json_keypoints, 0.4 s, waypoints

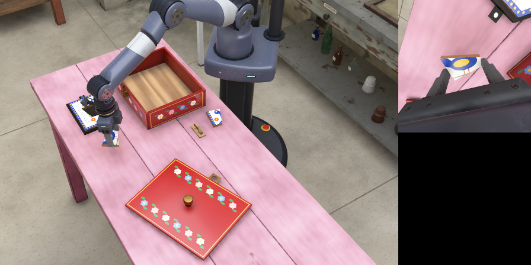R 569 -356 72, -2 5 -100, -100 -6 1, 68. Base. Camera 1728 186 1363, -68 -14 -72, -19 98 -1
{"arm": {"points": [571.5, -362.0, 191.8, 613.5, -353.5, 71.3, 525.5, -358.4, 72.6]}, "base": [0.0, 0.0, 0.000]}

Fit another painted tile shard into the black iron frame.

{"arm": {"points": [532.3, -388.9, 199.3, 566.9, -405.3, 79.0, 498.4, -367.4, 79.7]}, "base": [0.1, -0.1, 0.000]}
